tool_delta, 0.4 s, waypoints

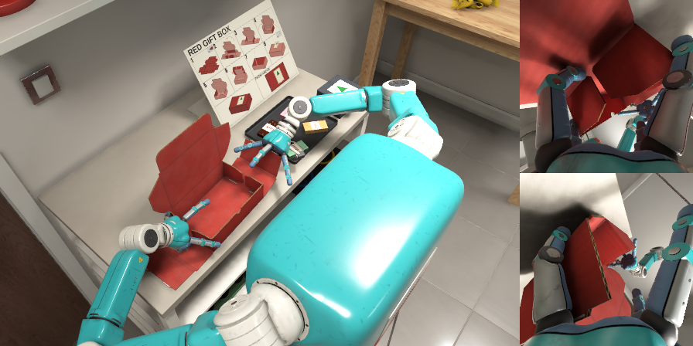R -18 947 809, -55 50 -67, -26 -86 -43, 126, tips 0 -68 124, 98 0 107, 0 73 123, -98 0 106. L -193 976 626, 45 69 57, -78 0 62, 126, tips 0 93 110, 45 0 123, 0 -80 120, -84 0 117. Base. Camera 1901, -1 76 64, 100 2 0

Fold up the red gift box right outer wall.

R499520494492492485500t500499497i500500500m500500500r500500500 L504500504500500500500t500498502i517500499m500506503r500500500 B500500500
